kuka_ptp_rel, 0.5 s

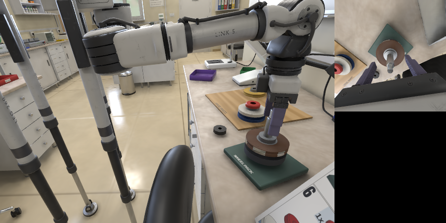R joints 103 89 -84 86 89 -95 -157, 524 -497 898, 0 0 -100, -64 -77 0, 80. Torso joints 608. Base. Camera 176 -765 1140, 26 84 -47, 94 -34 -8

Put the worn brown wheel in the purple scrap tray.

PTP_REL {A1 0.08, A2 -3.01, A3 -1.91, A4 0.08, A5 -2.85, A6 2.03, A7 -0.14}
GRIP(59.5)
SET_torso({t1 1.2})
